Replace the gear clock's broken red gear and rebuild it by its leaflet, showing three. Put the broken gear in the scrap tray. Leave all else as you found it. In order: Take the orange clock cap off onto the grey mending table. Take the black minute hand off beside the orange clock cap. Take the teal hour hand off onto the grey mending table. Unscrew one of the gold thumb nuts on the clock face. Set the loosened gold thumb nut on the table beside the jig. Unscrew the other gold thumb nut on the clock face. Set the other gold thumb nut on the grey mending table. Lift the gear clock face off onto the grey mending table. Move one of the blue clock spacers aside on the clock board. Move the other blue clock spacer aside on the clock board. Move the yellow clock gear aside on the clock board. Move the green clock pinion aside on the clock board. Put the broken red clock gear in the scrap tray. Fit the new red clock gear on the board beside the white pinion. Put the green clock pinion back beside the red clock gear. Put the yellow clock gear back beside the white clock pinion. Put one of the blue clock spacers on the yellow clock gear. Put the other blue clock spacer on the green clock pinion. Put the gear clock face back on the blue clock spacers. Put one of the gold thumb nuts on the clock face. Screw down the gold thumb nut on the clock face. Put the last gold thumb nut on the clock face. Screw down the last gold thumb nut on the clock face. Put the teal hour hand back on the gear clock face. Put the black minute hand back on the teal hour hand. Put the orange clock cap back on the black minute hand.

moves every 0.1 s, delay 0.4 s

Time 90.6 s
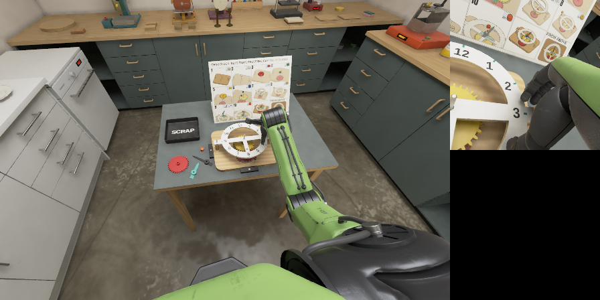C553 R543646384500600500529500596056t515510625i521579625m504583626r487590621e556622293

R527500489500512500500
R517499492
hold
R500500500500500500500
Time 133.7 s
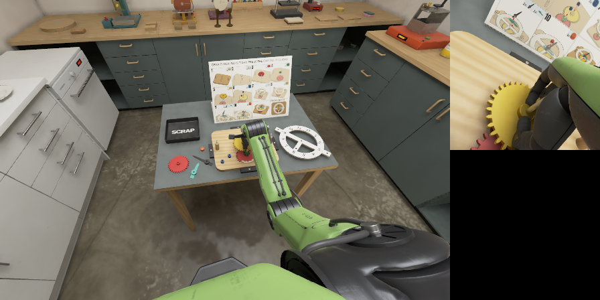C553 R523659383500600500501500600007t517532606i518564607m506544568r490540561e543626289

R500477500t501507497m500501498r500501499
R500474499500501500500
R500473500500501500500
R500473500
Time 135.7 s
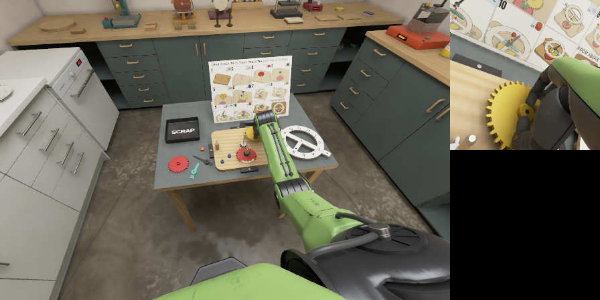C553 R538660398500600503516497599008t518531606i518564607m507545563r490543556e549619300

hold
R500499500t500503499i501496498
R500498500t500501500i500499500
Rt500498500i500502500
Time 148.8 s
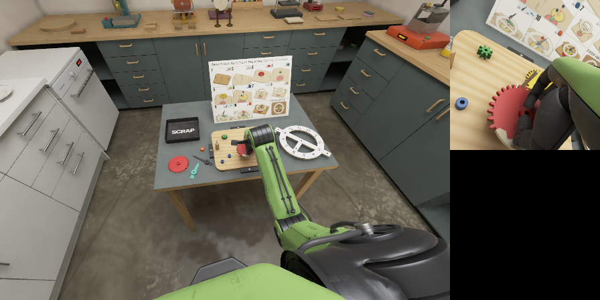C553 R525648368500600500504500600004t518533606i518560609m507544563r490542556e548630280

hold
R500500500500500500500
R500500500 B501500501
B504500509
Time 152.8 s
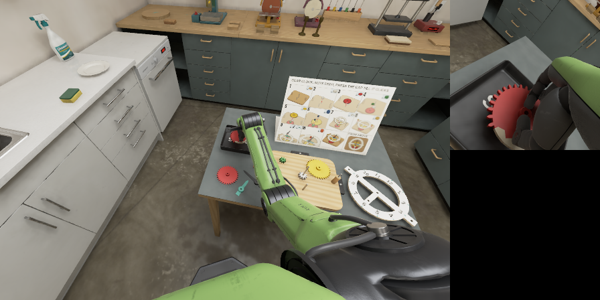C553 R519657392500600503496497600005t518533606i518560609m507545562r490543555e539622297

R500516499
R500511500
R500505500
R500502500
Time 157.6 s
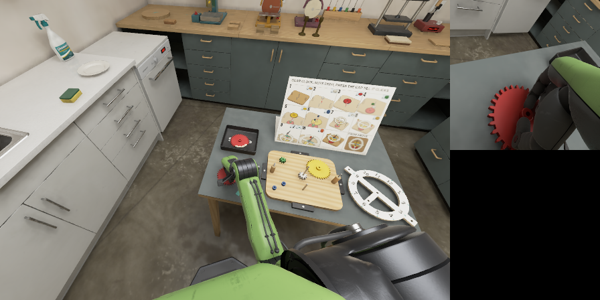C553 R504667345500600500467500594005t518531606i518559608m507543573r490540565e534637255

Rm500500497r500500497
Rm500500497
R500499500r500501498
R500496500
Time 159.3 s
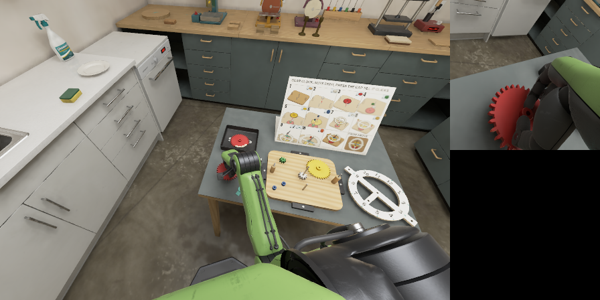C553 R504657345500600500467500594005t518532607i518559608m507544565r490541558e533636258

R502499497 B472501442
R502499498 B467502432
Rt499502499r500501500 B466502429
B467502431
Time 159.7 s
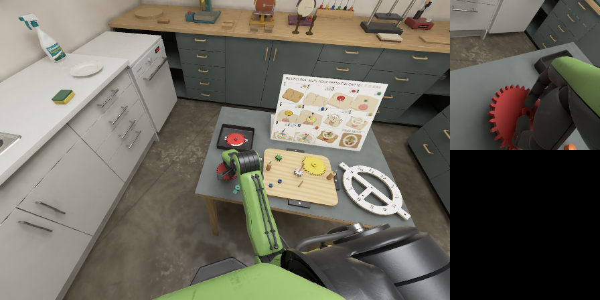C553 R504657345500600500467500594005t518532607i518559608m507544565r490541558e532636259

B470502440
B476501452
B485501470
B494500487
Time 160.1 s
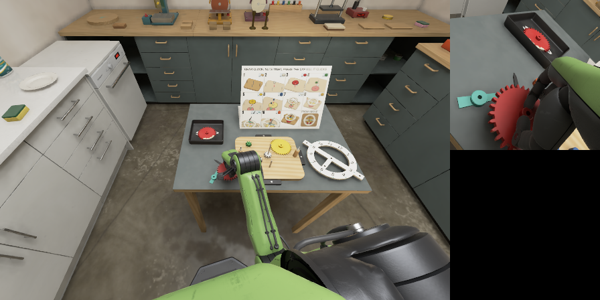C553 R504657345500600500467500594005t518532607i518559608m507544565r490542558e531636261

R498501502
R498501502
hold
hold
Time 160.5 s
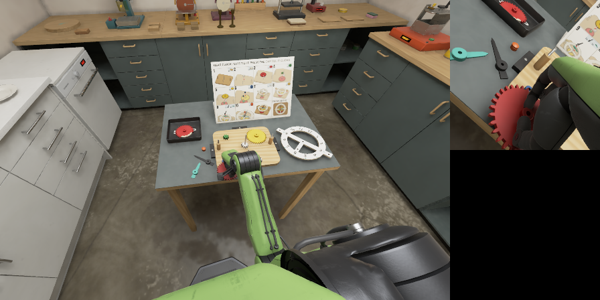C552 R504657346500600500467500594005t517532607i518559608m507544565r490542558e532636260

hold
hold
R500500501
R503498503500502500500
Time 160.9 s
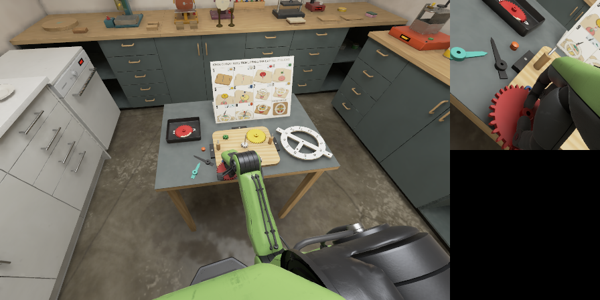C553 R504657345500600500467500594005t517532607i518559608m507544565r490542558e533636258

R507494506501503500500
R512491511501506500500
R516488516501508500500
R521486521501510500500
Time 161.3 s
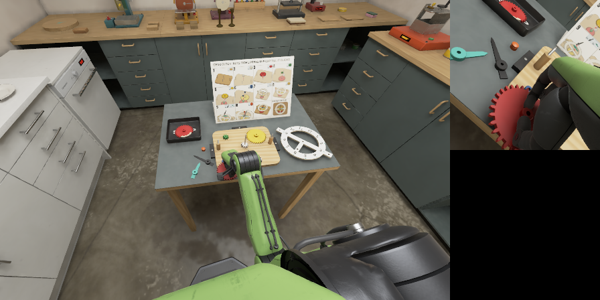C553 R504657345500600500467500594005t517532607i518559608m507544565r490542558e533636258

R525484525502512500500
R528485527502513500500
R528487527501513500500
R525493525501512500500
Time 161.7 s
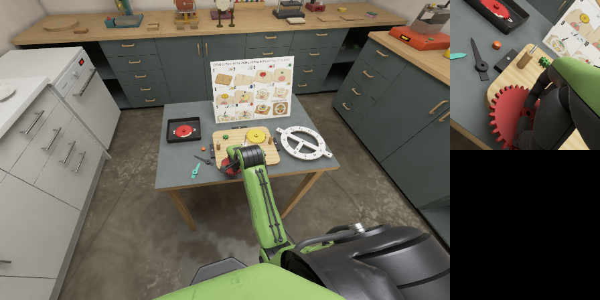C553 R509653351499600501476499597005t517532607i518559608m507544565r490542558e536636263

R522498521501510500500
R517502515500507500500
R512502510500504499500
R506502506
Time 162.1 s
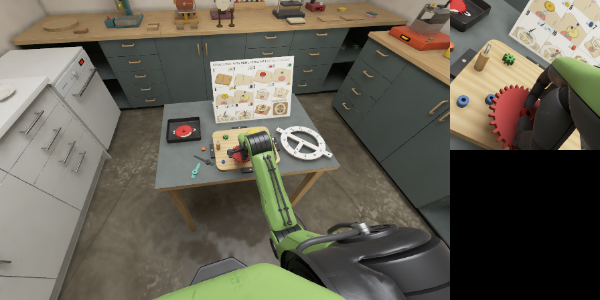C553 R520647361499600503494497600005t517532607i518559608m507544565r490542558e544633273

R502500502501501500500
hold
hold
R500502500
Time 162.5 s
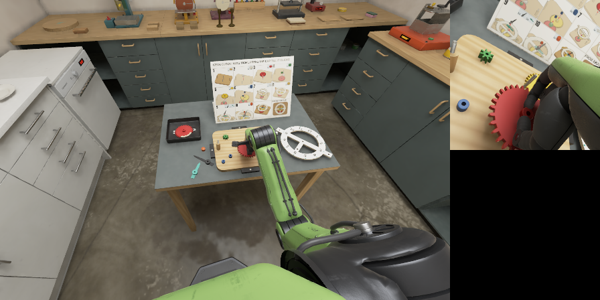C553 R526648367500600503503497600005t517532607i518559608m507544565r490542558e549631278

R499505501500499499500
R499507500
R499506500
R500503500500500500500
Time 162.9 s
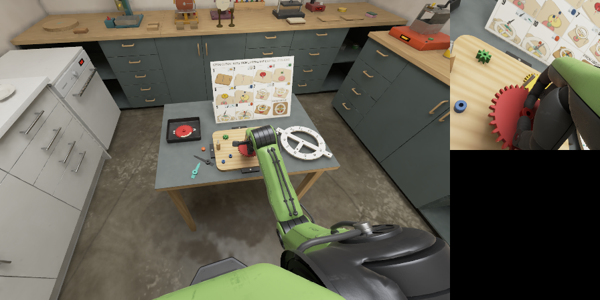C553 R526648367500600504503496600005t517532607i518559608m507544565r490542558e549631278

R500501500
hold
hold
R500505499500499499500
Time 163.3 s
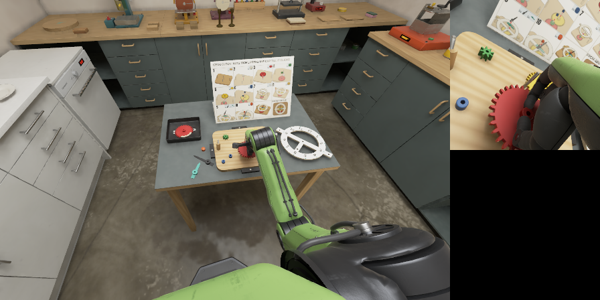C553 R526651368500600504502496600005t517532607i518559608m507544565r490542558e549631278

R500510499500498499500
R499512500500497498500
R499511500500497498500i501493496
R500509499m500500499r500500499
R500507499500498499500t499502498
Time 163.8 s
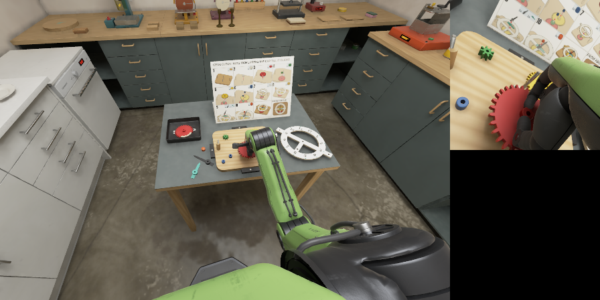C553 R526651368500600504502496600005t517532607i518559608m507544565r490542558e549631277

Rt499501499i501494497
R500502499t499502499i501493497
Rt500503498i502493496m500501499
Rt500504498i502492496r500501499
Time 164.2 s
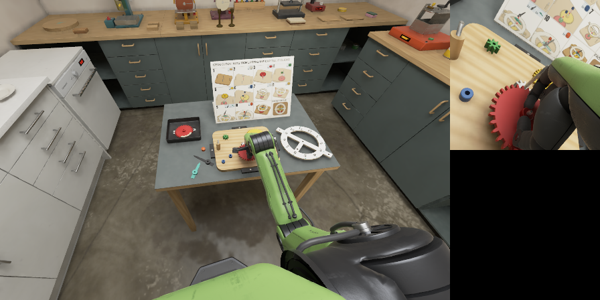C553 R526656368502600504498496600005t517532607i518559608m507544565r490542558e549632276

R500501500t500505497i502491495
R500503500t500506497i501490495m500500499
R499505499
R500507499500499500500t500503498i501493496
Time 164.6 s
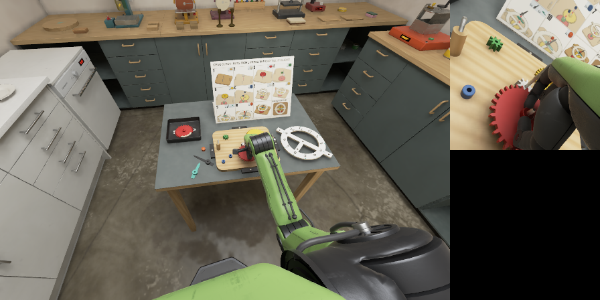C553 R526657368503600504496497600005t517532607i518559608m507544564r490542557e549632275

R500508499t500501499i501494497
Rt500502499m500500501
Rt500503498i501493496m500500501
R500502499t501504498i502492496
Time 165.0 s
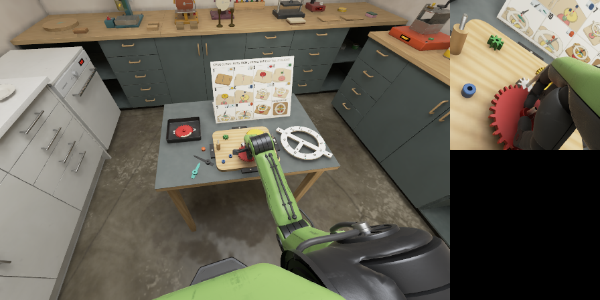C553 R526658368503600504496497600005t516532607i518559608m507545563r490543556e549632275

Rt501505497i502491495
Rt501506497i502490494
R500500499500501500500
R500498499500501501500
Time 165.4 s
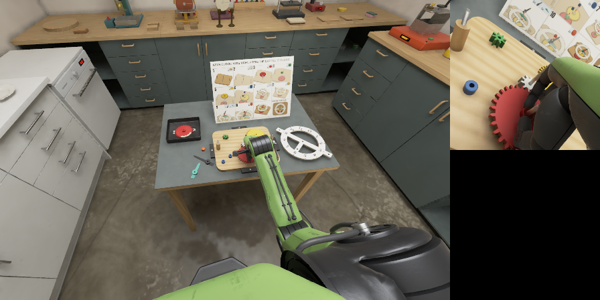C553 R526660368503600504496496600005t517532607i518559608m507545562r490543556e549632275

R500496499500502501500
R500494499500502501500
R500493500500502501500
R500493500500502501500
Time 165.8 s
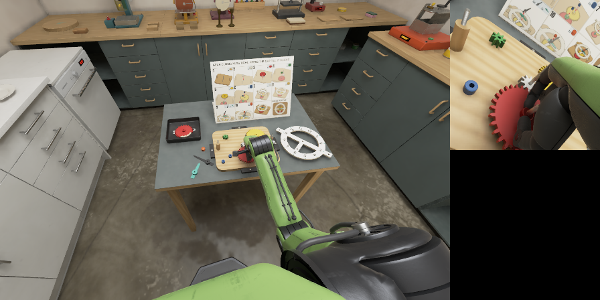C553 R526660368503600504496496600005t517532607i518559608m507545562r490543556e549632275

hold
hold
hold
R500502499t500503498i501493496m500500499r500500499
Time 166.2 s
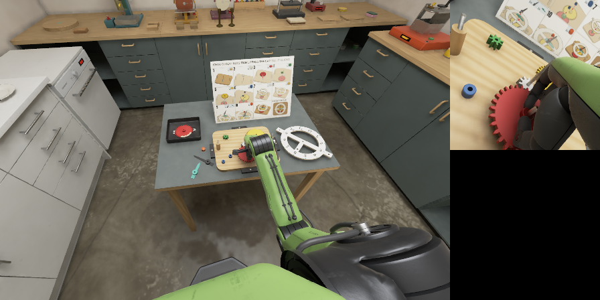C553 R526658367501600503499497600005t517532607i518559608m507545563r490543556e549632275

R500505499t500501499i501494497
R500508499m500500501r500499501
R500508500
Rt500502499
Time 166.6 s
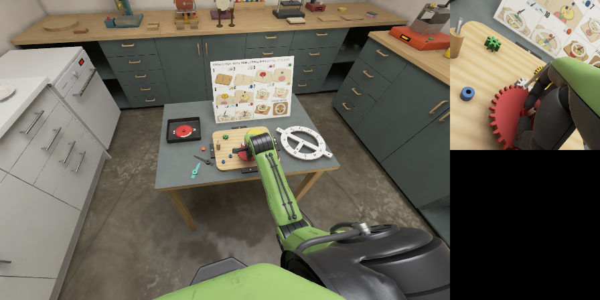C553 R526657368501600503500497600005t517532607i518559608m507545563r490543556e549632275

R500503499500500500500t500504498i501493496
Rr500501499
Rt500505497i501492496m500500499
R500502499t500507497i502491495
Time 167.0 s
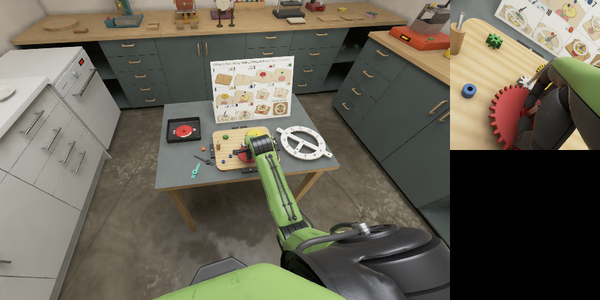C553 R526660368501600503500497600006t517532607i518559608m507545563r490543557e549632275

R500501499
R500500499500499499500
R500499499500498498500
R500497499500497498500t501505498i501492496
R500496499500498498500t501504498
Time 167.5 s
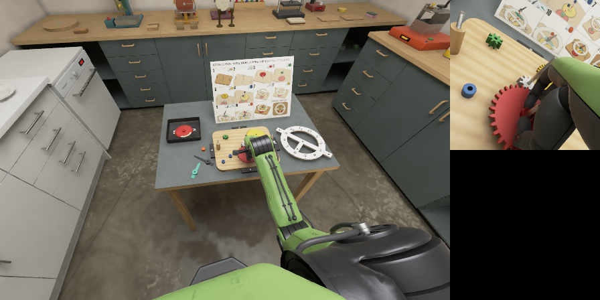C553 R526660368500600504500496600006t517532607i518559608m507545563r490543556e549632275

R500496499500498498500t501505497
R500495500500498498500t501506497i502491495
R499495500500498498500i502490495
R499496499500498498500t500505497i502491495
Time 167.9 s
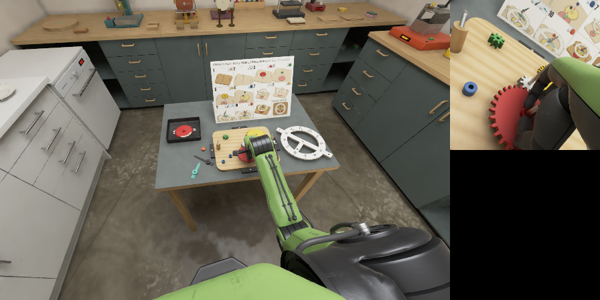C553 R526659367502600504497496600005t517532607i518559608m507545562r490543556e549632274

R500497499500498499500t500502499i501494497
Rt500503498i501493496
Rt500504498i501492496
Rt500503498i501493496
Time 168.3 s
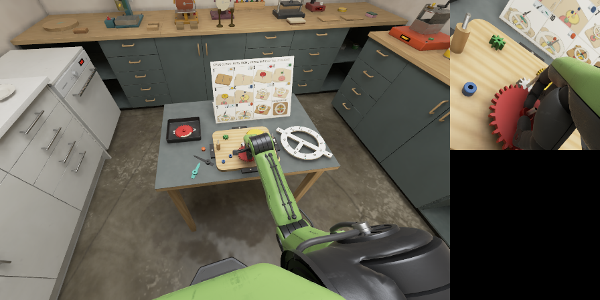C553 R526658368505600504494497600005t517532607i518559608m507545562r490543556e549632275

Rt500504498i502492495
R500500500t500505497i502491494
R500502500t500506497i502490494
R500505499t500505498i501491495
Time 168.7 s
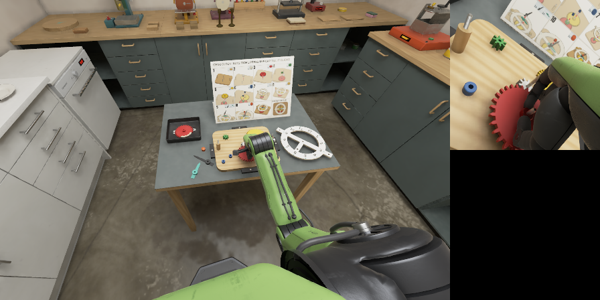C553 R526657367506600504492497600005t517532607i518559608m507545562r490543556e549632275

R500508499500499500500t500502499i501494497
R500508499m500500501
R500506499i501493496
Rt500504498i501492496
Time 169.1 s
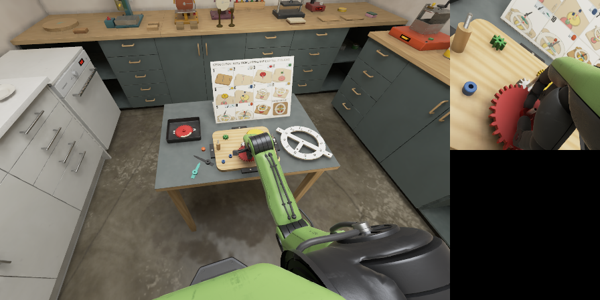C553 R526658368506600504492497600005t517532607i518559608m507545562r490543556e549632276

Rm500500501
R500503499t501505497i502491495
Rt501506497i502490495
R500502499500501500500
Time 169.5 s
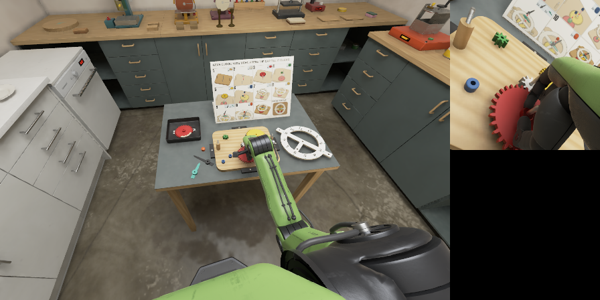C553 R526660368506600504492496600005t517532607i518559608m507545562r490543556e549632275

R500502499500502501500t500506497
R500501499
R501501499499502501500
R501500499499503501500
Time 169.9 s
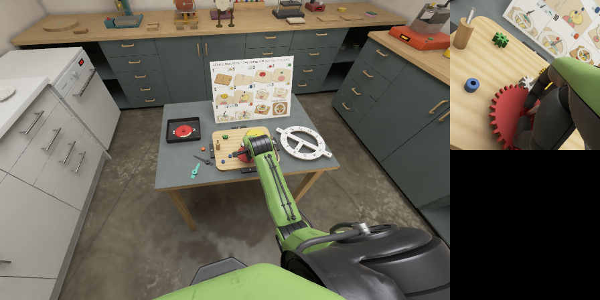C553 R526660368505600504492496600006t517532607i518559608m506546562r490543556e548632275

R501499499500503501500
R501499499500502501500
R500498499500502501500
R500498500500503502500
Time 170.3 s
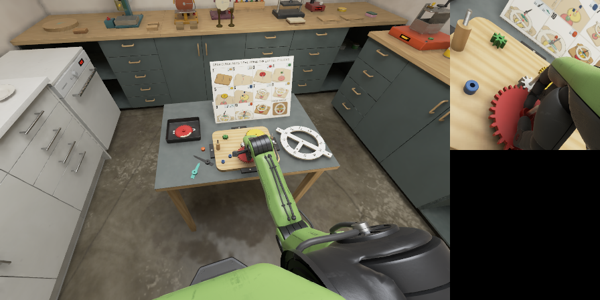C553 R525660368503600504495496600005t517532607i518559608m506546562r490543556e548632275

R500497500500503502500
R500497499500503502500
R500497499500503502500
R500498499500503502500
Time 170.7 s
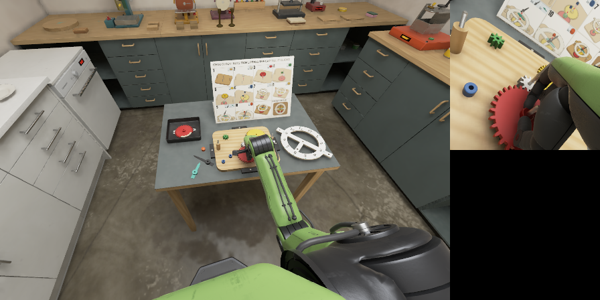C553 R526659367501600503498497600005t516532607i518559609m507545563r490543556e549632274

R500497499
R500497499500502502500
R500497500501503502500
R500497499501503502500
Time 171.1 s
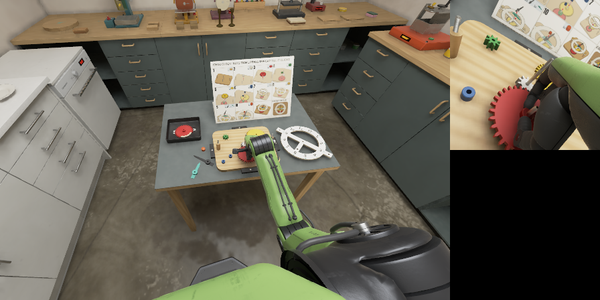C553 R526659367498600503503497600005t516532607i518559609m507545563r490543556e549632274

R500497499500502502500
R500498500500502501500t502505497i502491494
R500498500500502501500t502506497i502490494
Rt501505498i501491495
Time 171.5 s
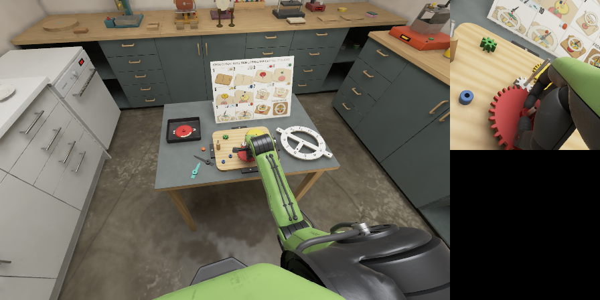C553 R526658368496600504506496600005t517532607i518559609m507545563r490543556e550632275

Rt500504498i501492495
Rt500505498
Rt500502498i501494496
R500500499t500501499
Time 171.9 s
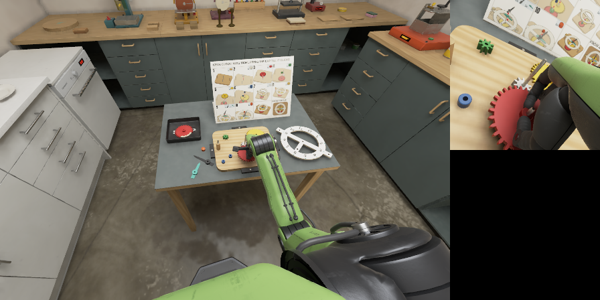C553 R526657368494600504509496600005t517532607i518559608m507545563r490543556e550632275

R500503499m500499501r500499501
R500506499i501494497
R500508499m500499501
R500508499500500500500t500502499i501494497
Rt500503498i501493496
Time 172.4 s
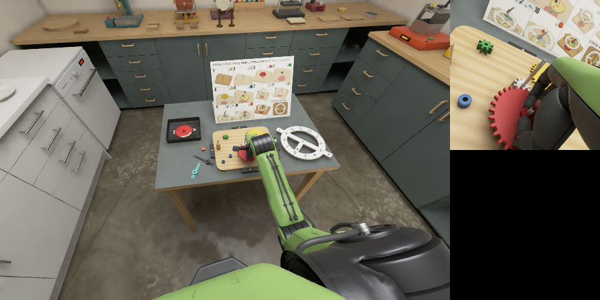C553 R526657368494600504509496600006t517532607i518559608m507545563r490543556e550632275

R500503499t500504498i501492496m500501499r500501499
Rt501505497i502491495
Rt501506497
R500502499
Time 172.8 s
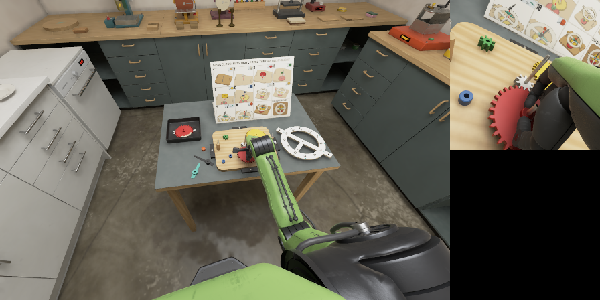C553 R526660368494600504509496600005t517532607i518559608m507544564r490542557e550632274

R500500499
R500498499500499499500t500506497
R499496499500498498500
R499494499500498498500t500505498
R499493500500498498500t500504498i501492496
R499494500t500505498i501491495
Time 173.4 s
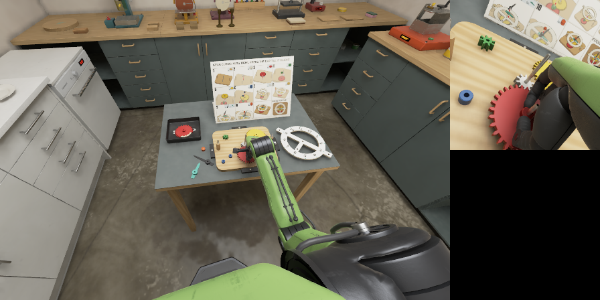C553 R526660368494600504509496600005t518532607i519559608m507545563r490543556e550632274

R500496499t500504498i501492496m500500499
Rt500501499i501494497
Rt500502499m500500501
Rr500499501
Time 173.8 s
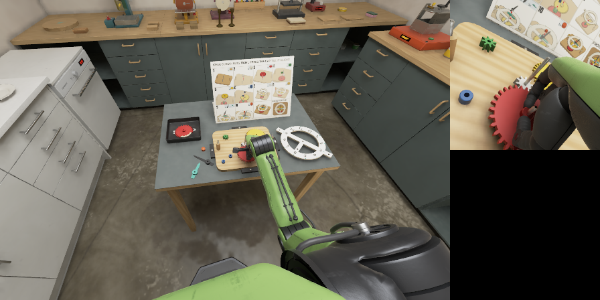C553 R526658368496600504506496600005t518532607i519559608m507545563r490543556e550632274

hold
R500503500500499500500t500503498i502493496
R500506500t500504498i502492495m500500499
R500508499500499500500t500503498i501493496r500501499
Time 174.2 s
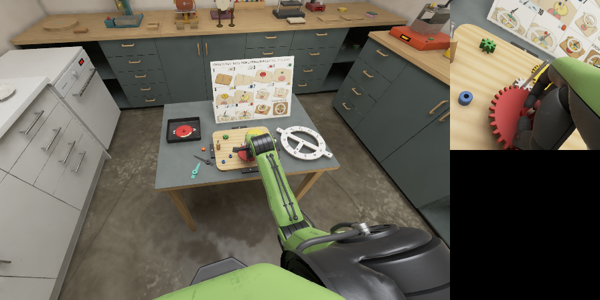C553 R526657367497600504506496600005t518532607i518559608m507545563r490543556e550632275

R500507499t500501499i501494497
R500505499t500502499i501494497m500500501r499500500
Ri501493497
Rt500504498i501492496
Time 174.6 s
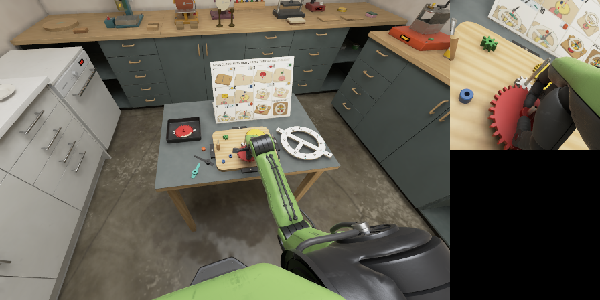C553 R526659368497600504505496600005t517532607i519559608m507545563r490542557e550632275

Rm500500499
R500502499t500506497i502491495r501500499
R500501499499499499500
R500500499499498498500
R500499499499498498500
